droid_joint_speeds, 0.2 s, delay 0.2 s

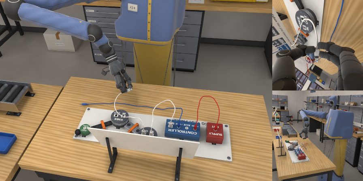R joints 97 38 -107 135 -44 -30 -17, 611 45 123, 38 52 -77, -88 -7 -48, 7, tips 0 -18 158, 15 8 160, -15 15 159. Torso joints 718. Base. Camera 1507 420 1028, -69 -25 -68, -30 95 -5

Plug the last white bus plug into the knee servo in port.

[-0.18, 0.19, 0.14, -0.02, 0.25, -0.03, 1.43, 1.00, 0.000, 0.000, 0.000, 0.000, 0.000, 0.000, 0.000, 0.000, 0.000, 0.003, 0.000, 0.000, 0.00]
